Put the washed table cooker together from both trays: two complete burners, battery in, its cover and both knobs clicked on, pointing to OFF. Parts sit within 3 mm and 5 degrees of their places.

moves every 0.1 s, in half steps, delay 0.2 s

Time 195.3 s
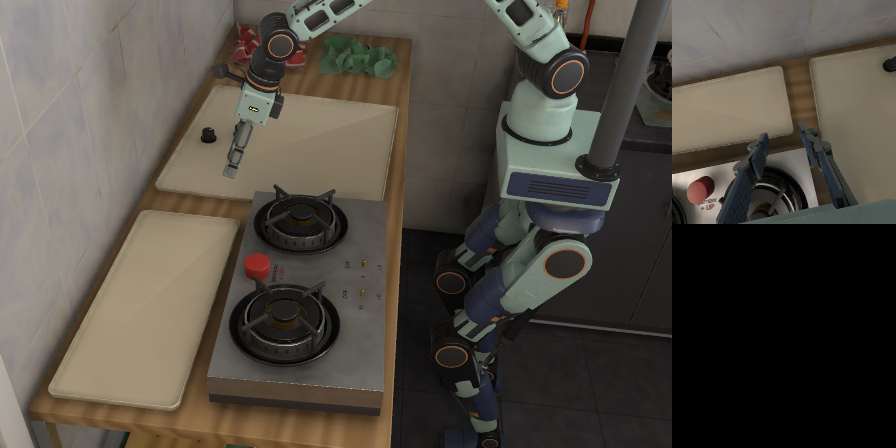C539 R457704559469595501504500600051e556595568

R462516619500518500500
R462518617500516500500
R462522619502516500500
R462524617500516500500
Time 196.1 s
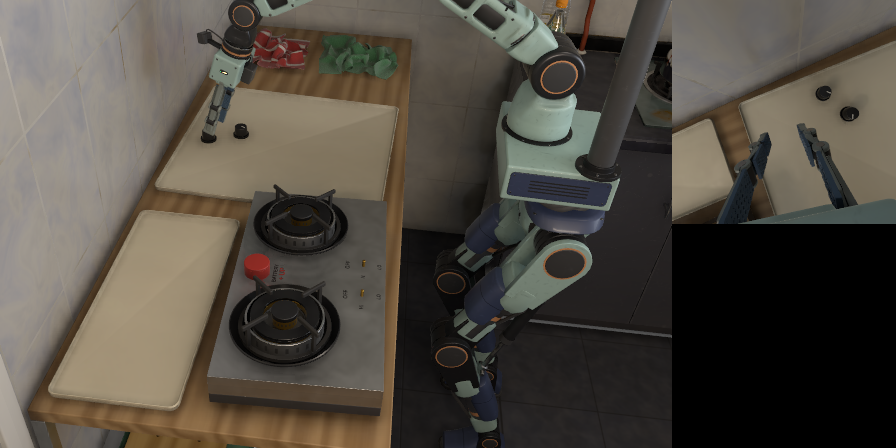C539 R441713611472596507527500596048e540612590

R469542594502508502500
R474544578502506502500
R480544557
R487540539
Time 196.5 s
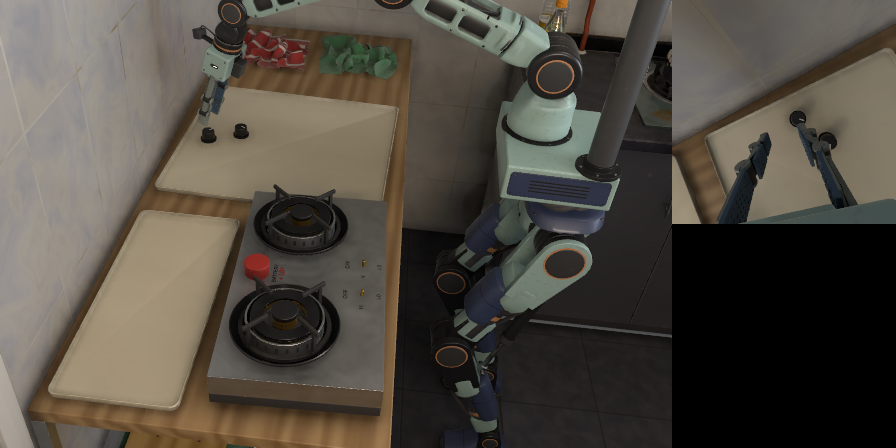C539 R434723632473596510534500594048e534628602

R492532520
R495520507
R498510500
hold
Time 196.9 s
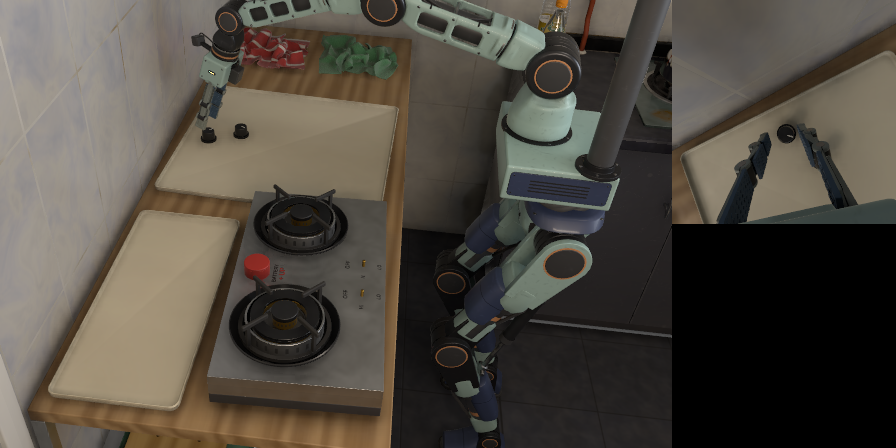C539 R432730637472596510534500594048e532636605

hold
hold
R500512500
R500526500
R500534500
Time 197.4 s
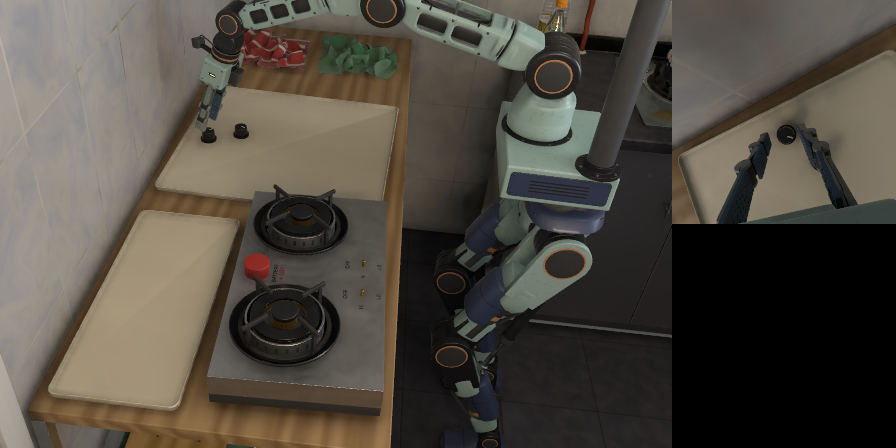C539 R432730637472595510534500594048e532637605

R500532500
R500524502500498500500
R500516500500498500473
R500510500
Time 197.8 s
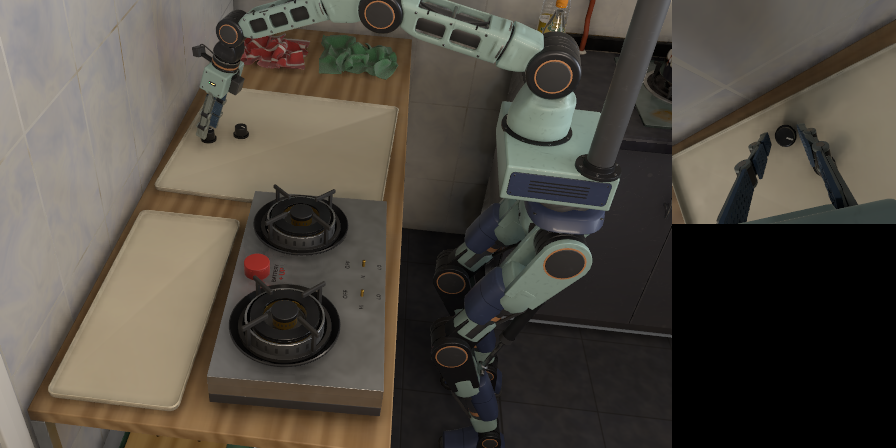C539 R432737637472596510534500594048e531641606

hold
hold
hold
hold
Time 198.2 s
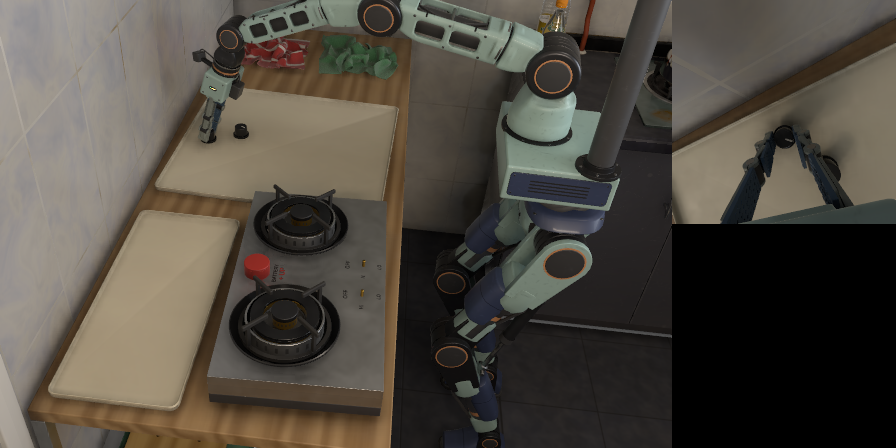C539 R432739637472596510533500594031e531641606

R500496500
R500478500
R502458500
R502450500
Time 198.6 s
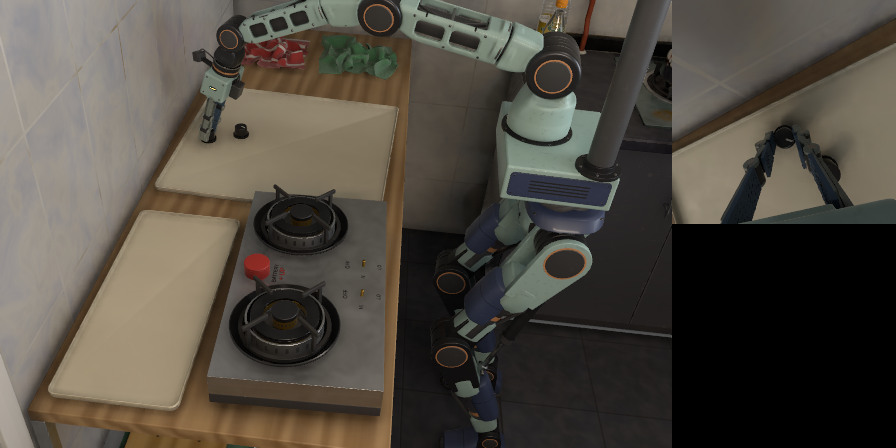C539 R432738637472596510533500594030e531640606

R504452497
R511456484500498498500
R522456465500492498500
R538456444500484500500
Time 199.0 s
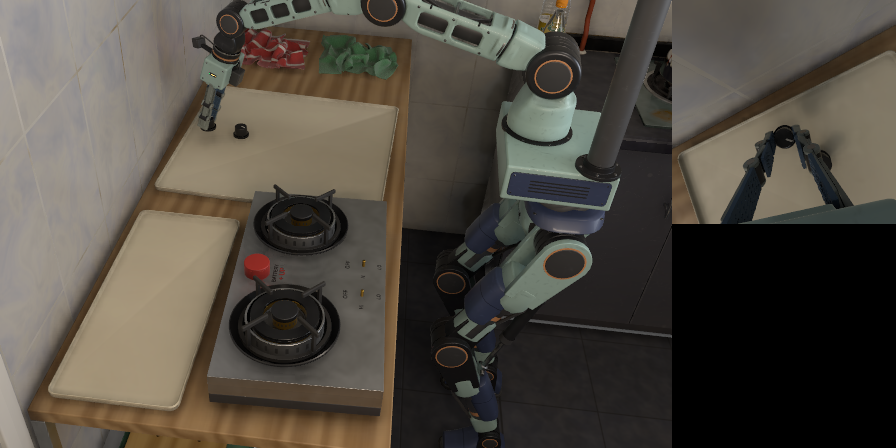C539 R433728637472595510533500594030e533632605

R551458429500476500500
R562458412500466498500
R567460403500458498500
R567466403500452498500
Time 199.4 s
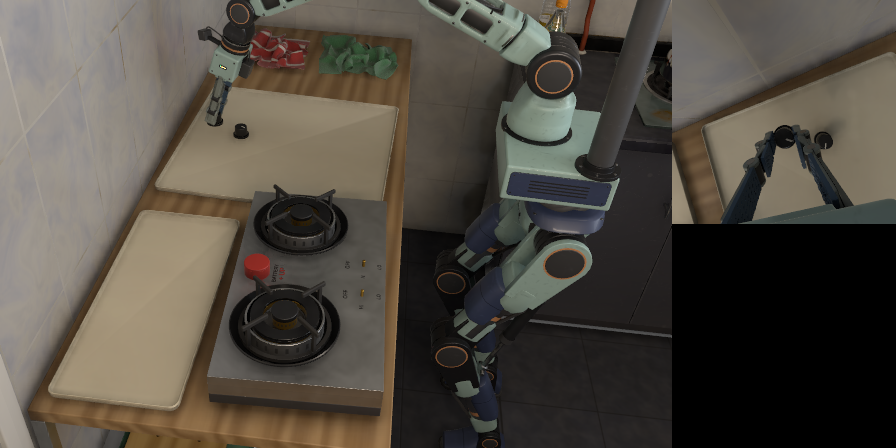C539 R442718623470595506519500598030e542611599

R570468401500448498500
R570470399499444496500
R568472399499440496500
R570476401500438498500
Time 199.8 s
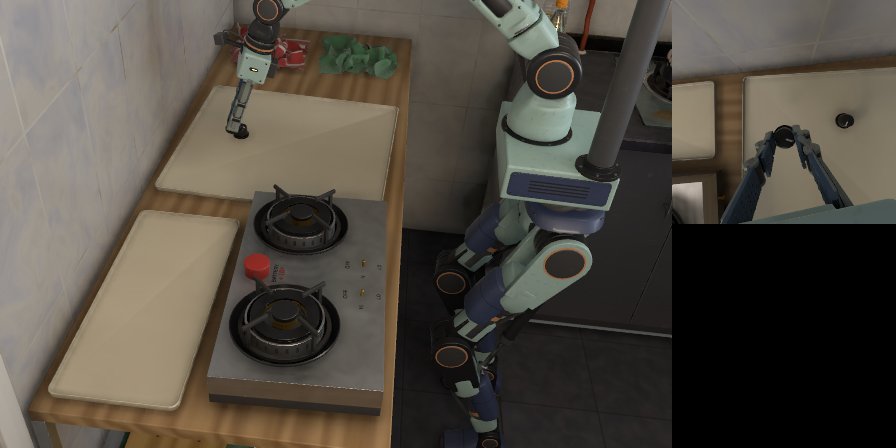C539 R457710602470595495482499598030e554595597

R570476401500436498500
R570478399500434498500
R570480399500432498500
R572482398497432496500
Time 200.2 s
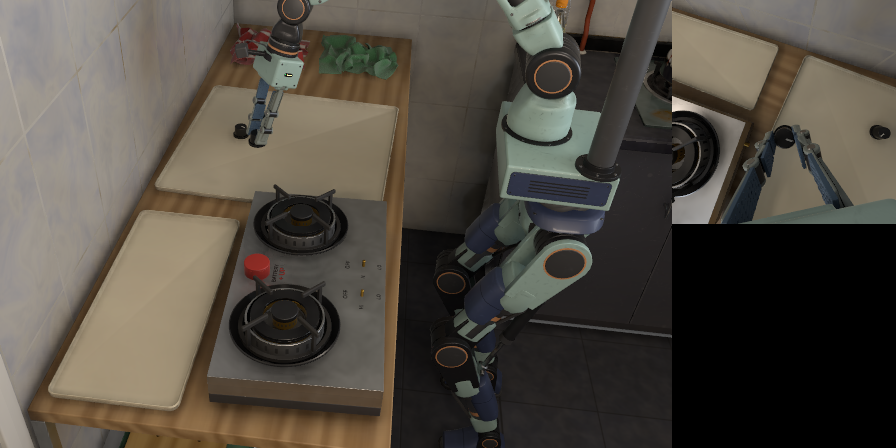C539 R472704579476596483439499579030e563587597

R572482398497434496500
R572486396500434498500e513490483
R570488397500436500500
R572490396500438498500
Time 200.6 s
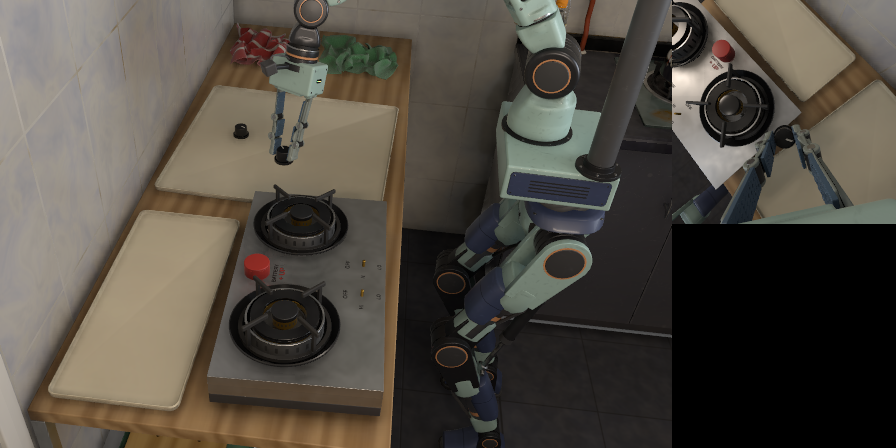C539 R488700557488596473408499540030e568584595

R570490401500442498500
R572496396500444498500
R570500399500450498500
R568506401498456498500
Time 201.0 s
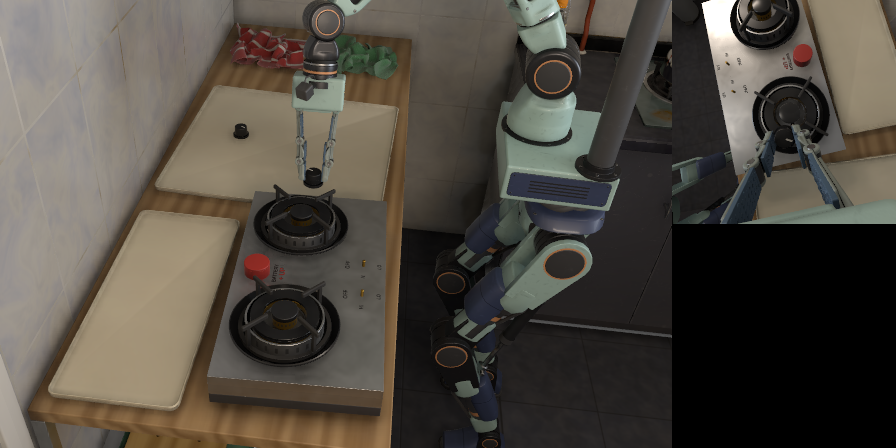C539 R503698534501596471400500494030e568583590

R567512403498460500500
R561522415500468500500
R551528427500476500500
R536536446498486498500
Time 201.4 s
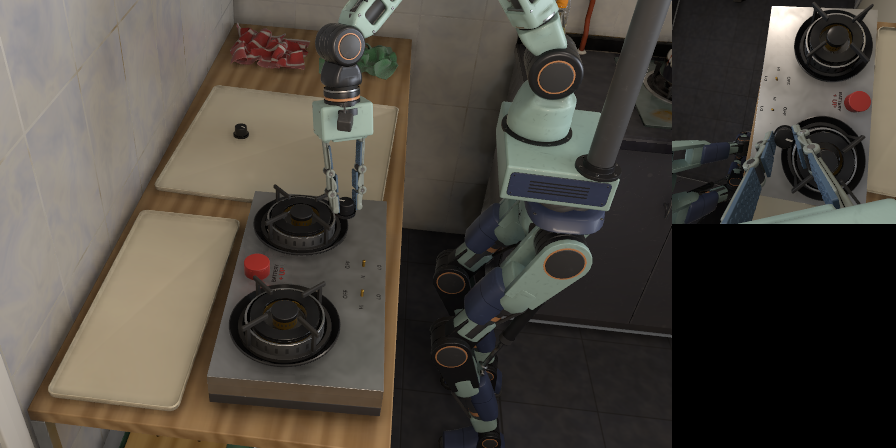C539 R518700513511596473408500462030e565586582

R522538467
R511532484
R505522495500500500500
R500512500
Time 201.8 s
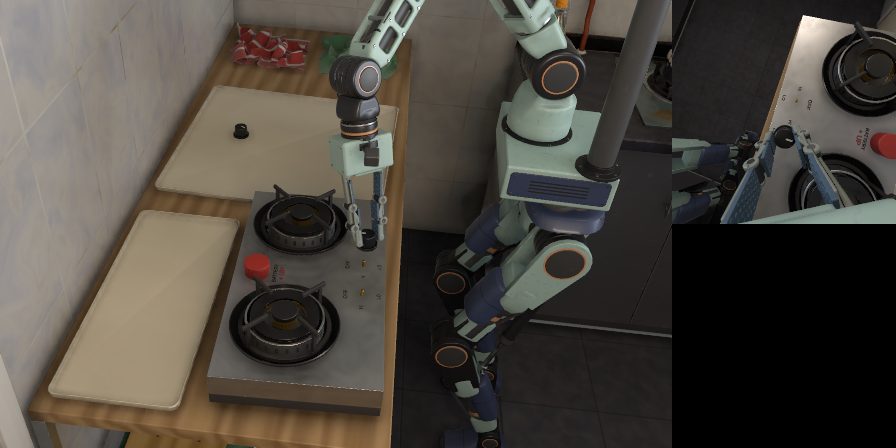C539 R526707502514596474411500454030e560589577

hold
hold
hold
hold
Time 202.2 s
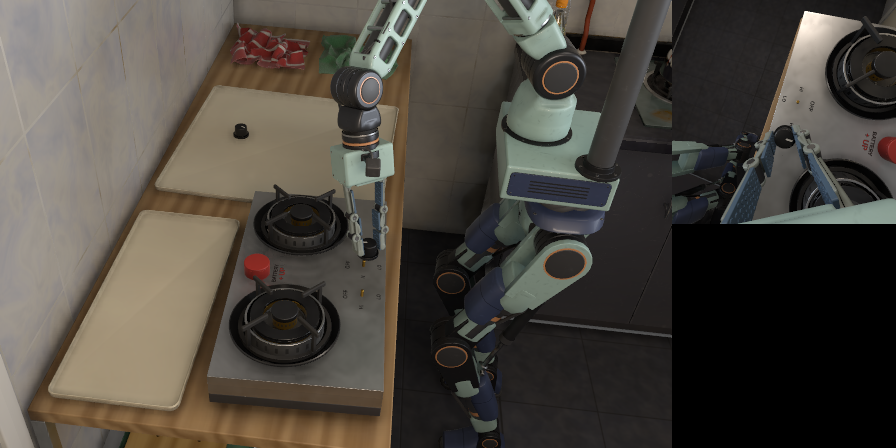C539 R526710502514596474411500454030e559590577

R500500500
R498504502
R499506506
R497506507
R497506507
R497508507500498502500
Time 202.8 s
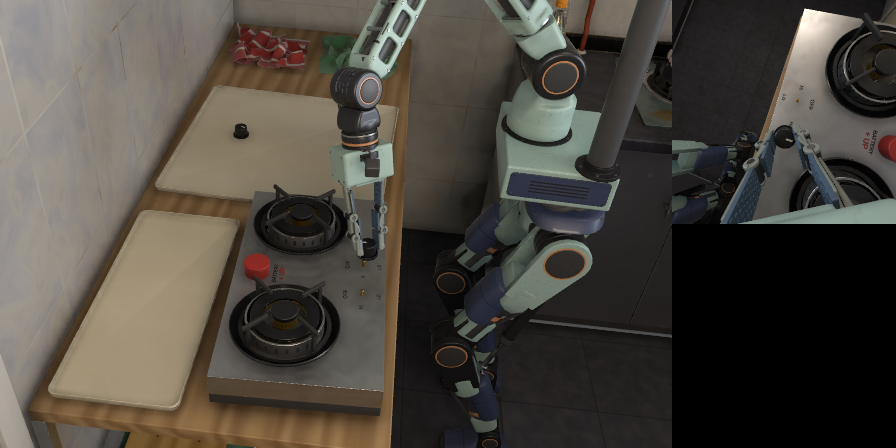C539 R526711503514596474411500454030e559590577

R497508507
R499508504
R500510500
R500512500
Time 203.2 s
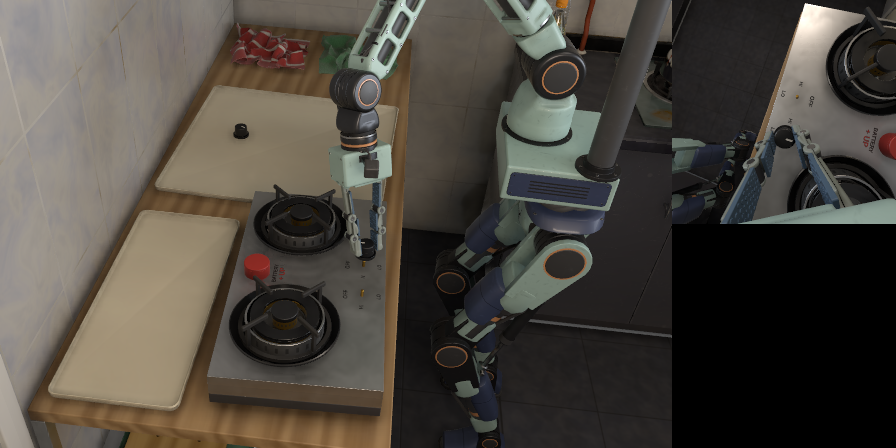C539 R525712504513596474412500453030e558591578

R500510500
R500510500
R500510500
R500510500
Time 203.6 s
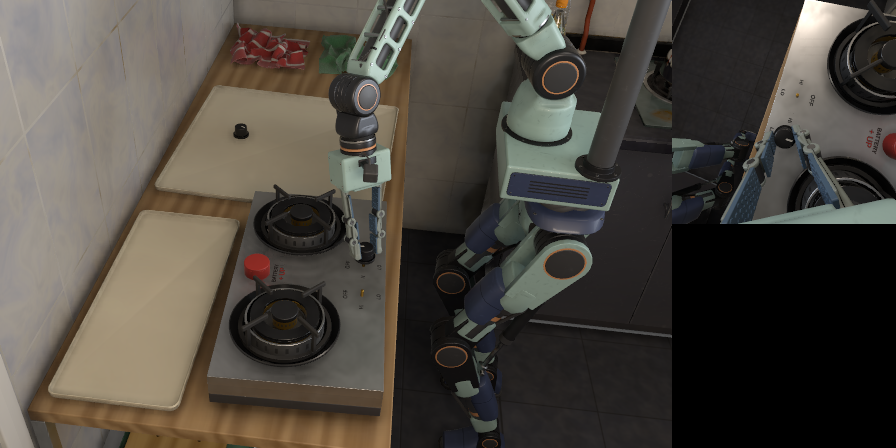C539 R525715504513596474412500453030e557592577

R500510500
R500510500
R500512500
R500514500
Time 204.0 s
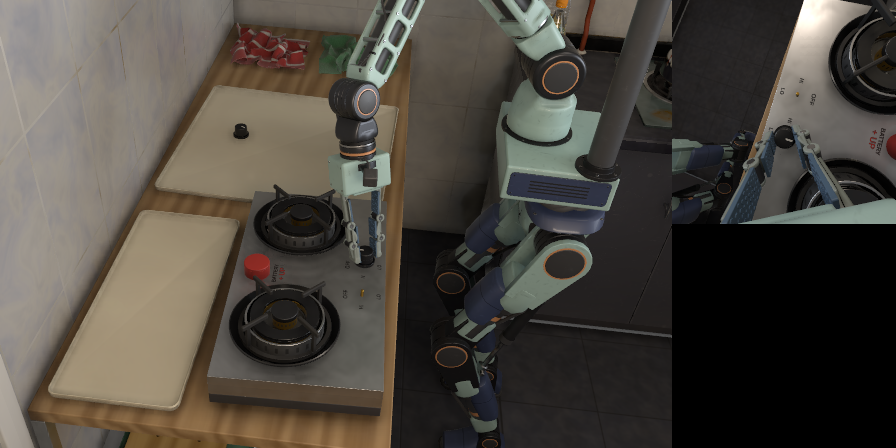C539 R525716504513596474412500453030e556593577

R500510500
R500508500
R500510500
hold
